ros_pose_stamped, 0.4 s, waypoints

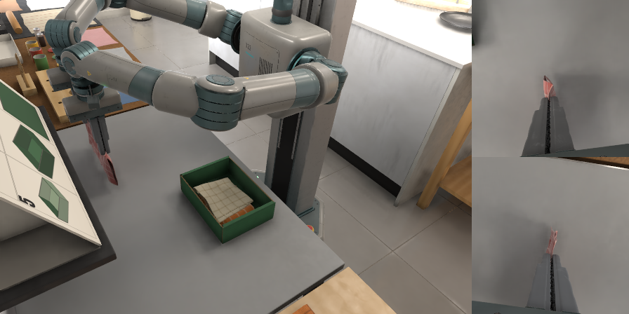R 672 -134 920, -1 0 -100, -100 0 1, 2. L 674 40 920, 0 0 -100, 100 -1 0, 2. Base. Camera 826 875 1549, -45 -63 -64, -83 55 4
right_pose: {position: {x: 0.6716, y: -0.1337, z: 0.9203}, orientation: {x: 0.706, y: -0.708, z: -0.004, w: 0.001}}
right_gripper: {position: 0.0022}
left_pose: {position: {x: 0.6736, y: 0.0399, z: 0.9203}, orientation: {x: -0.709, y: -0.705, z: 0.000, w: 0.001}}
left_gripper: {position: 0.0023}
base: {forward: 0.0000, left: 0.0000, turn_left: 0.000}

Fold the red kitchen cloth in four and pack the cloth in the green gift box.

right_pose: {position: {x: 0.6675, y: -0.1334, z: 0.9113}, orientation: {x: 0.706, y: -0.708, z: 0.001, w: -0.006}}
right_gripper: {position: 0.0000}
left_pose: {position: {x: 0.6695, y: 0.0402, z: 0.9113}, orientation: {x: -0.712, y: -0.702, z: -0.003, w: -0.006}}
left_gripper: {position: 0.0000}
base: {forward: -0.0001, left: 0.0000, turn_left: 0.000}
